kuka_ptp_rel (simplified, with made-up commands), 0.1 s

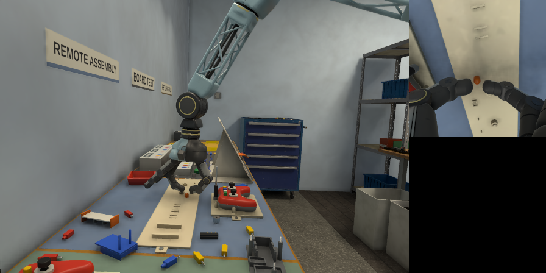R joints 46 59 6 92 -11 28 -4, 606 -483 826, 4 -2 -100, 87 -49 5, 15, tips 0 -20 158, 30 125 157, 0 18 160, -30 125 157. Torso joints 615. Camera 775 347 1103, -26 -96 -11, -97 26 3

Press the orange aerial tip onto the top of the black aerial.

PTP_REL {A1 -0.04, A2 0.21, A3 -0.04, A4 -0.08, A5 -0.01, A6 -0.14, A7 0.02}
GRIP(14.6)
